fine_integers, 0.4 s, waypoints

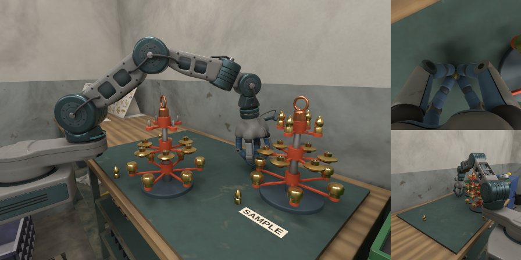R 666 -345 43, 16 -7 -98, -91 -39 -12, 13, tips 0 -16 157, 16 0 157, 0 16 157, -16 0 157. Base. Camera 87 -739 339, 61 75 -26, 78 -63 -1
66622,-34456,4341,-25815,17122,-2740,1304,0,-1579,15712,1551,0,15733,0,1625,15738,-1642,0,15718,0,0,0

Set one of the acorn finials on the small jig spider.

64961,-34046,7252,-26276,16359,-2566,0,0,-952,15422,559,0,15237,0,646,15236,-555,0,15219,1,-1,-3
